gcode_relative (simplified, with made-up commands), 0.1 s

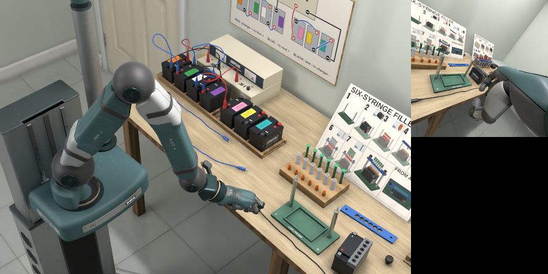R 388 359 952, 7 32 -94, 84 49 23, 11, tips 18 28 106, 18 66 107, 7 43 74. Base. Camera 1017 -480 2226, -51 52 -68, 71 71 2

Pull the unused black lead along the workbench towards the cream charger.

G91 G1 X0.8 Y2.0 Z-0.7 A-0.2 B0.1 C0.0 S11.5
M100 (base) 19.5 0.5 3.5
